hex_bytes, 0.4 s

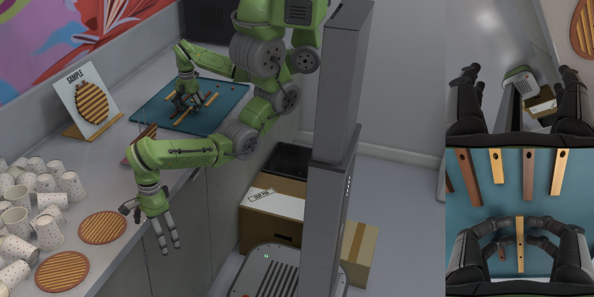R -161 932 1654, 0 100 0, 92 0 -40, 18, tips 18 -17 131, 18 17 130, -18 17 131, -18 -17 131. L -206 897 930, 0 100 0, -60 0 80, 126, tips 18 74 147, 18 -74 147, -18 -74 147, -18 74 147. Base. Camera 940, -2 56 83, 100 3 0

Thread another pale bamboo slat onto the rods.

7FD80280E800800800EF980083F8008007BF80E8007BF801800841801800800800800800800000800800800800800800800800800800800800800800800
